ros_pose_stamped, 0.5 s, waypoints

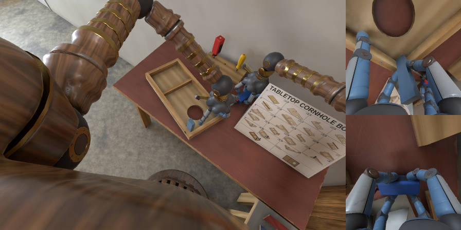R 769 -150 43, 1 4 -100, 16 -99 -4, 50, tips 0 -34 176, 31 -5 175, -5 35 176, -38 5 178. L 587 -31 73, 20 -14 -97, 56 83 0, 27, tips 0 23 177, 123 0 174, 0 -24 177, -123 0 175. Base. Camera 93 25 875, 41 18 -90, 41 -91 0
right_pose: {position: {x: 0.7691, y: -0.1497, z: 0.0428}, orientation: {x: -0.996, y: -0.082, z: -0.009, w: 0.022}}
right_gripper: {position: 0.0496}
right_thumb: {thumb_x: 0.0000, thumb_y: -0.0340, thumb_z: 0.1757}
right_index: {index_x: 0.0309, index_y: -0.0054, index_z: 0.1748}
right_middle: {middle_x: -0.0053, middle_y: 0.0352, middle_z: 0.1761}
right_ring: {ring_x: -0.0379, ring_y: 0.0048, ring_z: 0.1775}
left_pose: {position: {x: 0.5873, y: -0.0308, z: 0.0733}, orientation: {x: 0.292, y: 0.948, z: -0.037, w: 0.118}}
left_gripper: {position: 0.0270}
left_thumb: {thumb_x: 0.0000, thumb_y: 0.0226, thumb_z: 0.1774}
left_index: {index_x: 0.1234, index_y: 0.0002, index_z: 0.1745}
left_middle: {middle_x: -0.0004, middle_y: -0.0239, middle_z: 0.1773}
left_ring: {ring_x: -0.1232, ring_y: -0.0001, ring_z: 0.1746}
base: {forward: 0.0000, left: 0.0000, turn_left: 0.000}

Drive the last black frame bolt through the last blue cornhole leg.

right_pose: {position: {x: 0.7685, y: -0.1489, z: 0.0429}, orientation: {x: -0.996, y: -0.081, z: -0.007, w: 0.023}}
right_gripper: {position: 0.0344}
right_thumb: {thumb_x: -0.0030, thumb_y: -0.0133, thumb_z: 0.1646}
right_index: {index_x: 0.0040, index_y: 0.0194, index_z: 0.1578}
right_middle: {middle_x: 0.0136, middle_y: 0.0011, middle_z: 0.1560}
right_ring: {ring_x: -0.0033, ring_y: -0.0189, ring_z: 0.1567}
left_pose: {position: {x: 0.5885, y: -0.0316, z: 0.0618}, orientation: {x: 0.292, y: 0.949, z: -0.037, w: 0.116}}
left_gripper: {position: 0.0121}
left_thumb: {thumb_x: 0.0000, thumb_y: -0.0029, thumb_z: 0.1615}
left_index: {index_x: 0.1294, index_y: 0.0002, index_z: 0.1701}
left_middle: {middle_x: -0.0003, middle_y: 0.0140, middle_z: 0.1519}
left_ring: {ring_x: -0.1291, ring_y: -0.0001, ring_z: 0.1706}
base: {forward: -0.0001, left: 0.0001, turn_left: 0.000}
